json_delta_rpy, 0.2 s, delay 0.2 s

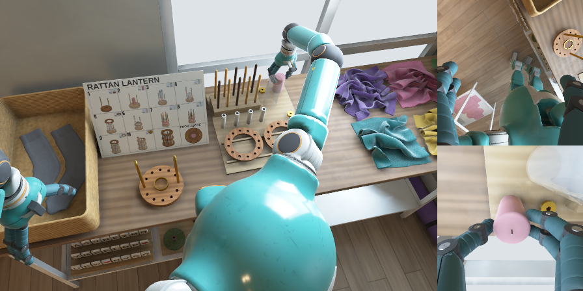R 337 -726 89, 0 0 -100, 58 81 0, 38, tips 0 -27 146, 12 28 147, -12 28 147. L 327 273 496, 0 -1 -100, 27 -96 1, 126, tips 0 75 145, 12 -74 147, -12 -74 147. Base. Camera -57 245 1162, 30 -42 -85, -78 -63 4

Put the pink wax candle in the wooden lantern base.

{"right": {"position": {"x": 0.6, "y": 0.1, "z": 44.3}, "rotation": {"roll": 0.0, "pitch": 0.0, "yaw": 1.1}, "grip": 0.17}}
